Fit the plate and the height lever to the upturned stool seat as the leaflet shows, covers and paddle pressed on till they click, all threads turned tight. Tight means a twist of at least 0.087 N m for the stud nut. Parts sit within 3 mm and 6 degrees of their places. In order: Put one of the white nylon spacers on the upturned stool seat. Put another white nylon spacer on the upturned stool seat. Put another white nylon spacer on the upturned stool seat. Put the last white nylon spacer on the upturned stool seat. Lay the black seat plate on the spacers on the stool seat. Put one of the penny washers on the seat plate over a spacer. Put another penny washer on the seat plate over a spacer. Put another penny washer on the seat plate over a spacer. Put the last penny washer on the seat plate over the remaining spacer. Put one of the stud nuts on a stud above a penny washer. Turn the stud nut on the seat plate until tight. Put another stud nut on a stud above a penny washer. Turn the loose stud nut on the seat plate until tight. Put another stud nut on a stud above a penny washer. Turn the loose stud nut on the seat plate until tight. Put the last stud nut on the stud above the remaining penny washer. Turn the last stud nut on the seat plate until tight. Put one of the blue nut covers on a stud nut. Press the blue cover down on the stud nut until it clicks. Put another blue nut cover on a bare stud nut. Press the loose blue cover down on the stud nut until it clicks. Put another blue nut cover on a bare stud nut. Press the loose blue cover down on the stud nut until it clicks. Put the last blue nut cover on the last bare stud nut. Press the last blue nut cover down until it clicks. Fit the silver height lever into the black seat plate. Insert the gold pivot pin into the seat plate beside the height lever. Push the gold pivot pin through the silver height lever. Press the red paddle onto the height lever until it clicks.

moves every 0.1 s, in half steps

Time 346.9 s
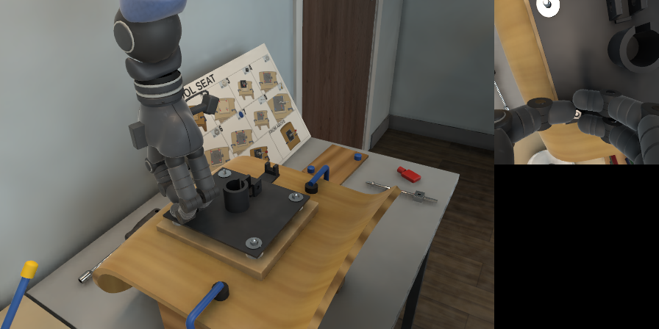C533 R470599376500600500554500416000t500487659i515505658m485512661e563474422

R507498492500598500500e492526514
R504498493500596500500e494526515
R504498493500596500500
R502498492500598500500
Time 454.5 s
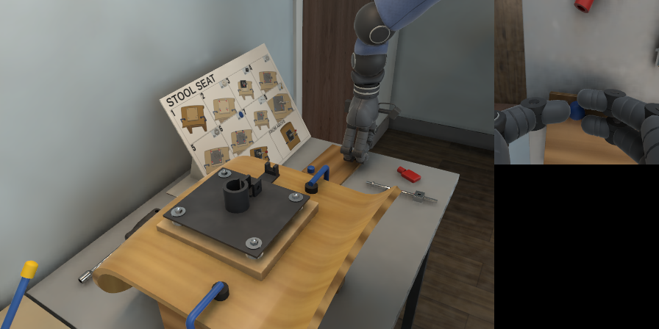C533 R565654489500600500444500417009t500482658i515509660m485516660e635491445

Rt500503499i500500499m500498499
Rt500504500i500498500m500497500
Rt500505500m500495500
Rt500501500i500499500m500499500
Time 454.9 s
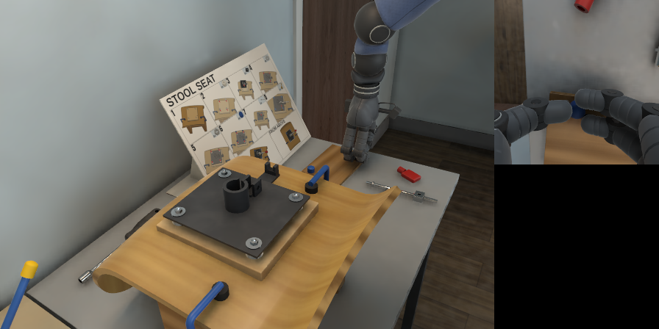C533 R565653489500600500444500417005t500484659i515507660m485516661e635491445

Rt500502498i500499499m500497498
Rt500503497i500498498m500496497
hold
R499490497t500505498i500497499m500495498
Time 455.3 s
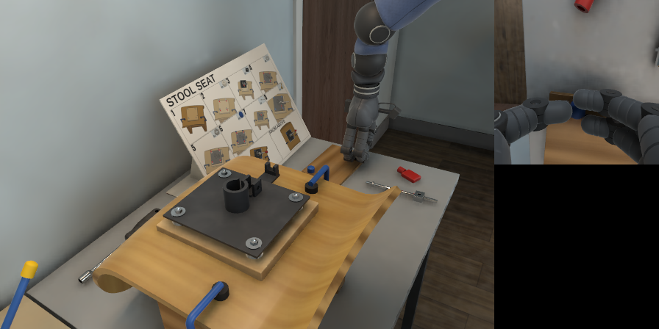C533 R565654489500600500444500417005t500484658i515506658m485516660e635491445

R499476495
R495458485
R486448471m500494497
R476438454
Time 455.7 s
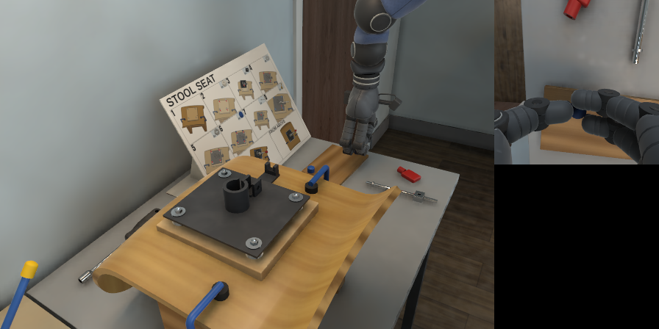C533 R563645485500600500444500417003t500485658i515503658m485517661e637486442

R469430441
R464426431
R461424427
R462424425
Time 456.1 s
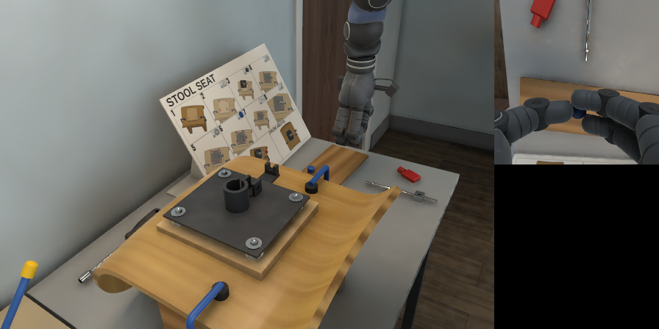C533 R556631472500600501444501417003t500485658i515503658m485517661e640477437

R462422425
R461422423
R460424422
R460428422
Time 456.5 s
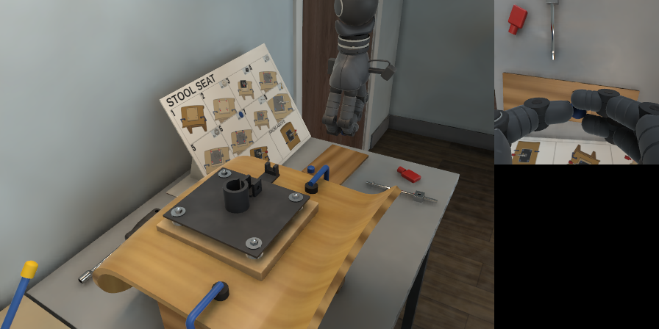C533 R547613454500600501444501417003t500485658i515503658m485517661e641470431

R458432421
R457438415
R454444411e480500502
R452450410e484532528
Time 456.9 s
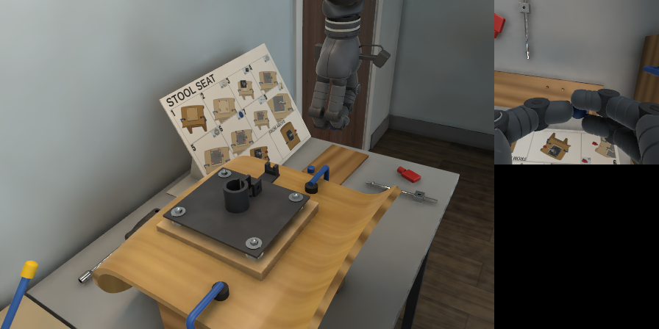C533 R539601438500600501444501417003t500485658i515503658m485517661e638465428

R452456408t500503499m500493496e475536532
R451464405e456520521
R449472399
R449480397
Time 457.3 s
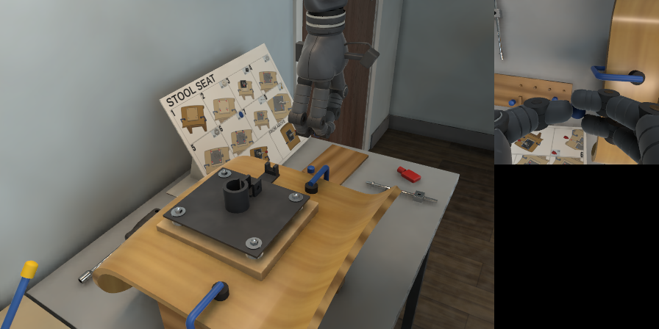C533 R526593415500600501444501417003t500484659i515503658m485516661e631469432

R448490398
R448498401
R448500401
R453500406
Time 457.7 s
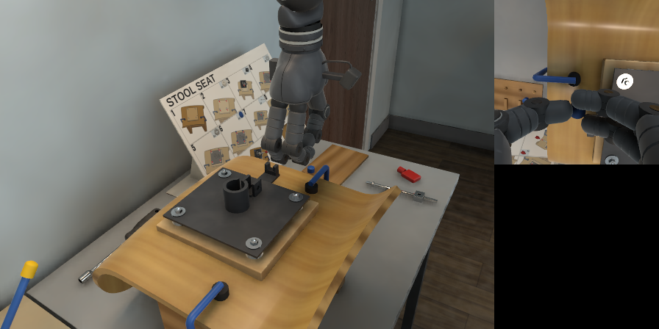C533 R515592394500600501444501417003t500484659i515503658m485516661e613471434

R460498417
R471504435e440496488
R481514457e458488485
R491514476
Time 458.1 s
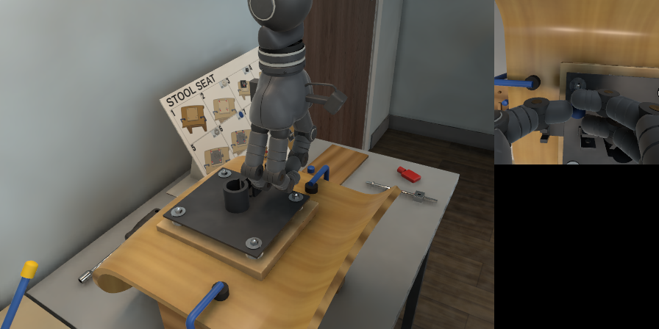C533 R509594382500600501444501417003t500484659i515503658m485516661e599470432

R498506492499500502500
hold
hold
hold
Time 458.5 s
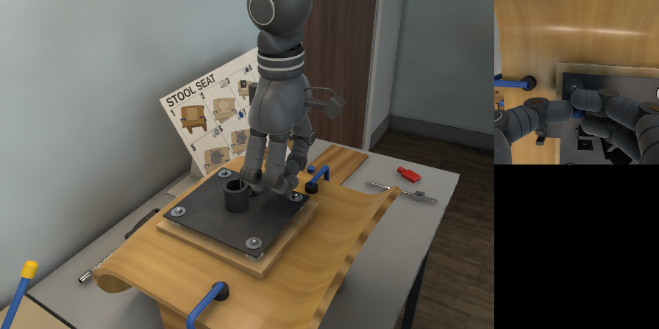C533 R508595381500600500444500417003t500484659i515503658m485516661e598470432

hold
hold
R504498498
R505498499
hold
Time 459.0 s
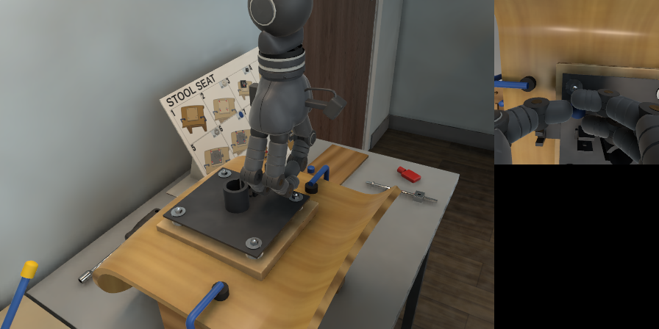C533 R509595381500600500444500417003t500484659i515503658m485516661e598470432

hold
hold
R515498495
R525500489
R528500488
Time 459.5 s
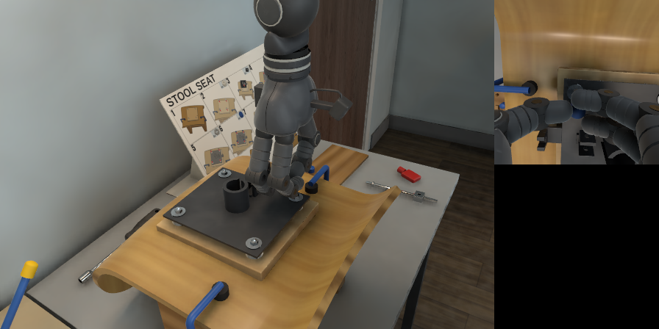C533 R511596380500600500444500417003t500484659i515503658m485516661e600470432

R521500491
R512502495
R504502498
R501502498
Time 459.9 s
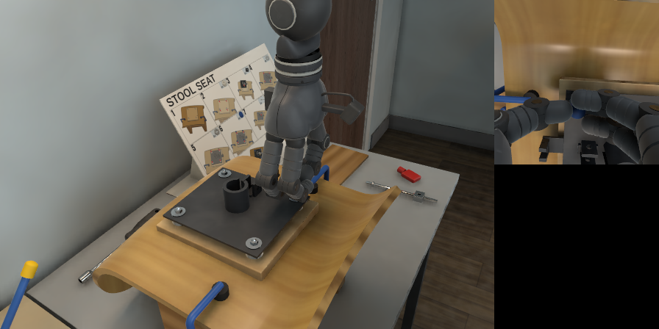C533 R514597380500600500444500417003t500484659i515503658m485516661e601471433

R502504497
R504504498
hold
R501498498
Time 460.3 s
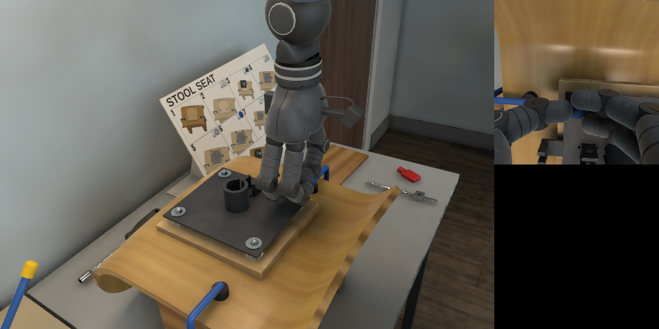C533 R514598379500600500444500417003t500484659i515503658m485516661e601471433

hold
hold
hold
Rt500502499m500497498
Rt500499500m500499500
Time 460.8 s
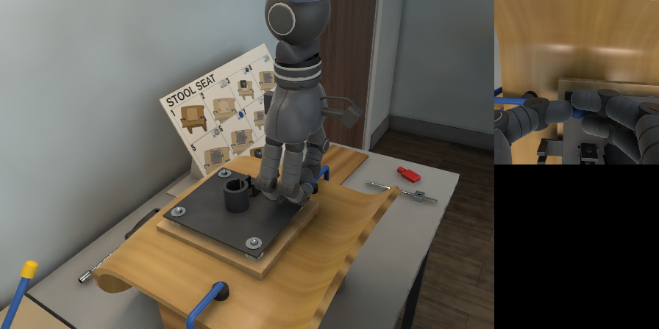C533 R513598379500600500444500417003t500484659i515503658m485516661e600472433

Rt500498500i500502500m500502500
Rt500497500i500503500m500503500
Rt500495500i500507500m500506500
Rt500494500i500515502m500507500
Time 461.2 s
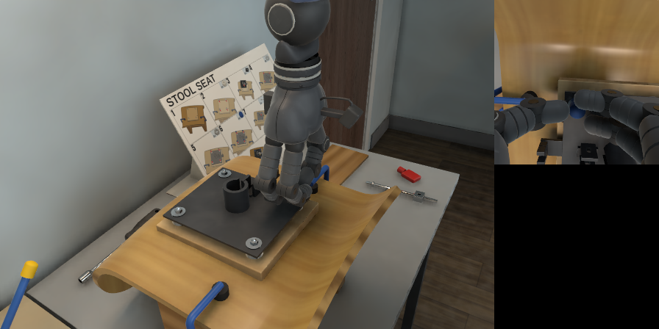C533 R513598379500600500444500417012t500480659i515508658m485520661e600472433

Ri500514502m500503500
hold
R503496499i500505500
Ri500502500m500499499
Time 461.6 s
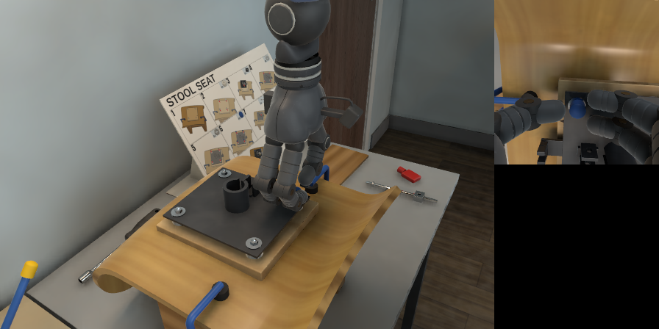C533 R513598379500600500444500417022t500476659i515520660m485522661e601472433

R503494499
R504490498
R502486497t500501499
R502482497
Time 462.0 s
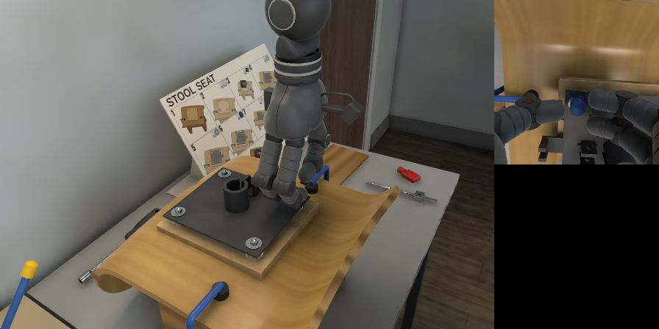C533 R513596379500600500444500417022t500477659i515521660m485522660e601471433

R499484495
R491490488
R485498482
R481500480
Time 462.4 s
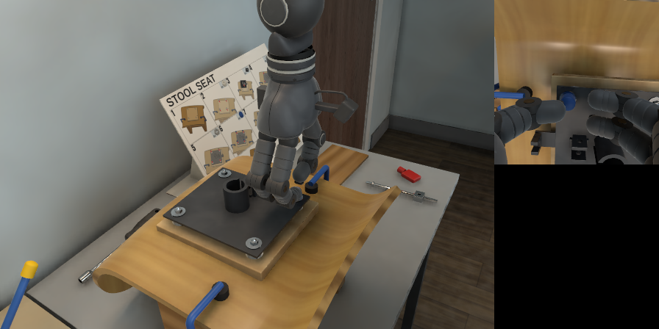C533 R511595377500600500444500417022t500477658i515521660m485522660e598470432

R487502483
R496504491
R502508497
R503510499
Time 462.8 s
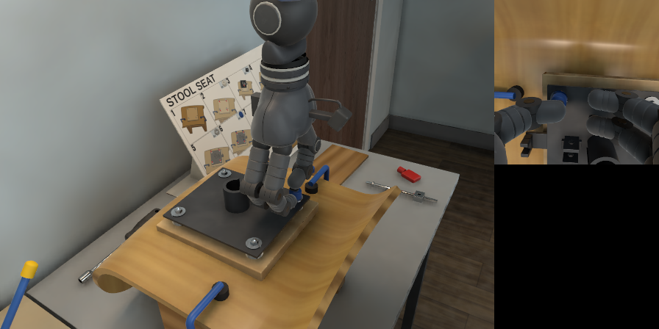C533 R509597375500600500444500417022t500477658i515521660m485522660e595471432

R503514499
R501518498
R502522497t500499503
R502526497t500499504
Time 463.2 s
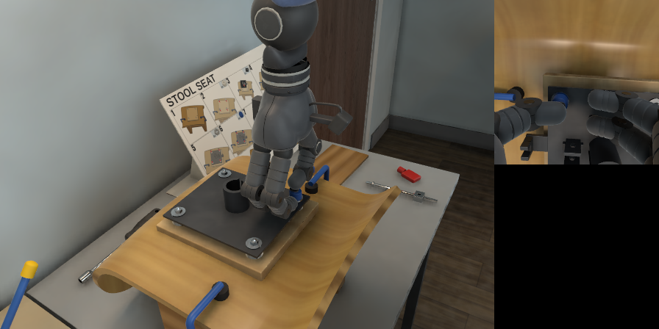C533 R509598376500600501443501418021t500478654i515521660m485522660e594472432

R500526496t500498505
Rt500498507
R500518496t500497509
R500510496t500497510
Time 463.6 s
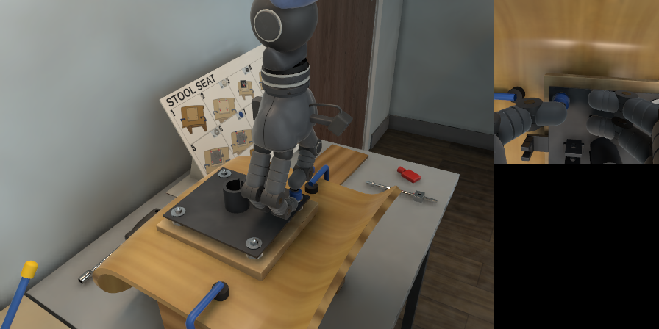C533 R510598376500600502444502417020t500479654i515521660m485522660e593471432

R499500495
R500490496t500496509
R500482496t500496507e518496501
R501470498
